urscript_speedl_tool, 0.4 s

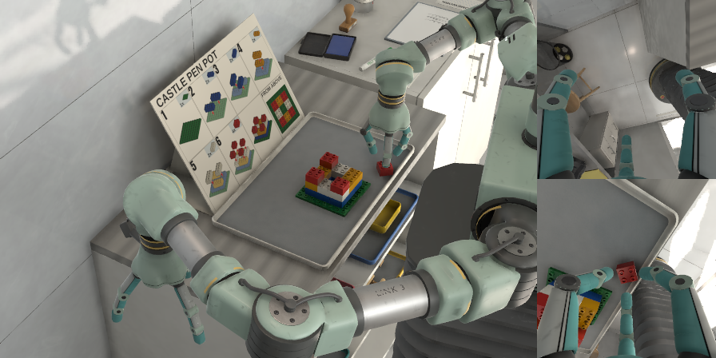R 266 1314 1612, 0 100 0, 82 0 -57, 43, tips 0 -30 146, 26 15 147, -25 15 146. L -169 1112 971, 0 100 0, 31 0 95, 142, tips 0 82 147, 71 -41 147, -71 -41 147. Base. Camera 2171, 0 65 76, 100 0 0

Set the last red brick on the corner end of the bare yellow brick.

speedl(in_tool([-0.004, 0.000, 0.001, 0.00, 0.00, 0.00]), a=5) # right
rq_move(177) # right
set_thumb([0.000, 0.000, 0.000]) # right
set_index([0.000, 0.000, 0.000]) # right
set_middle([0.000, 0.000, 0.000]) # right
speedl(in_tool([0.000, 0.000, 0.000, 0.00, 0.00, 0.00]), a=5) # left
rq_move(0) # left
set_thumb([0.000, 0.000, 0.000]) # left
set_index([0.000, 0.000, 0.000]) # left
set_middle([0.000, 0.000, 0.000]) # left
set_base([0.000, 0.000, 0.000])
